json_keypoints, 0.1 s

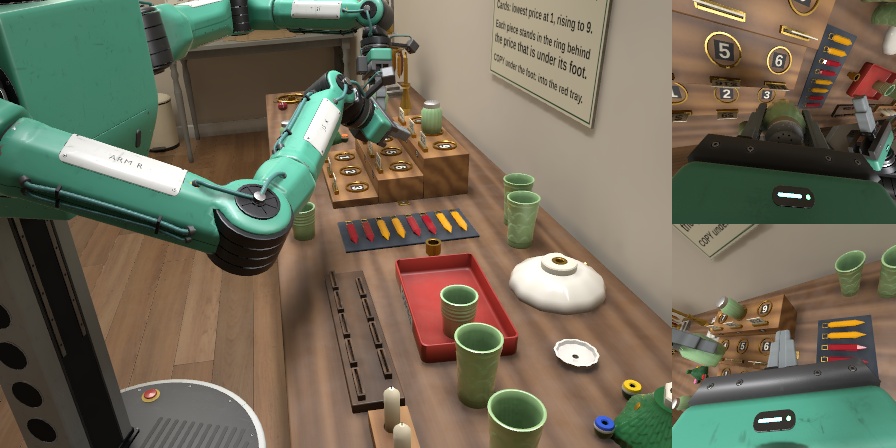R 566 340 948, 55 65 -53, 55 -76 -36, 0. L 491 496 957, 6 -41 -91, 36 -84 40, 50. Base. Camera 697 -755 1313, -22 86 -46, 97 22 -6
{"right": {"points": [500.6, 262.9, 1012.1, 560.8, 347.9, 951.7, 571.7, 332.7, 944.6]}, "left": {"points": [483.7, 545.0, 1066.4, 504.1, 466.7, 971.1, 478.5, 525.5, 943.0]}, "base": [0.0, 0.0, 0.000]}

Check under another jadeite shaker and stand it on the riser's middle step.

{"right": {"points": [500.3, 262.9, 1012.2, 560.5, 347.9, 951.9, 571.5, 332.8, 944.7]}, "left": {"points": [487.3, 554.5, 1059.2, 510.1, 499.3, 951.0, 489.5, 552.2, 935.7]}}
